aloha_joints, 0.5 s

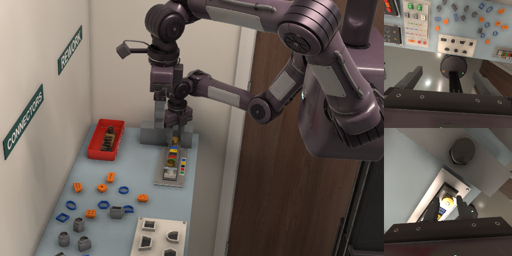R joints 19 15 37 66 -71 -90 -96, 468 -458 73, 0 0 -100, -80 -60 0, 36. L joints 147 19 -133 88 -75 53 145, 508 152 522, 0 0 -100, 0 -100 0, 110. Torso joints 928. Base. Camera 477 1272 1138, -3 -86 -51, -100 0 7
[2.570, 0.326, -2.325, 1.542, -1.311, 0.927, 2.539, 1.00, 0.334, 0.264, 0.648, 1.150, -1.239, -1.566, -1.673, 0.33, 0.928, 0.000, 0.000, 0.000]

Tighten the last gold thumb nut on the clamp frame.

[2.569, 0.326, -2.325, 1.543, -1.310, 0.926, 2.540, 1.00, 0.340, 0.273, 0.638, 1.134, -1.255, -1.563, -2.342, 0.33, 0.929, 0.000, 0.000, 0.000]
